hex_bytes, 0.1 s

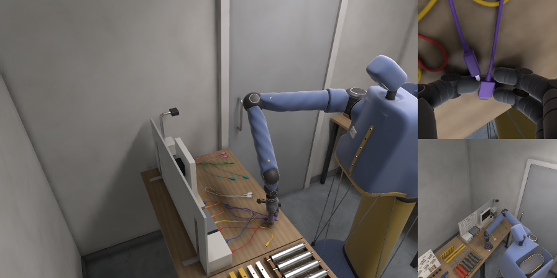R 336 1384 1205, 14 99 9, 34 -13 93, 17, tips 0 -21 158, 15 17 160, -15 19 160. Base. Camera 1389, -2 56 83, 100 3 0

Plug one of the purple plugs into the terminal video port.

800800800800800800EEB8008137FF8007EA8018007EF800800800800
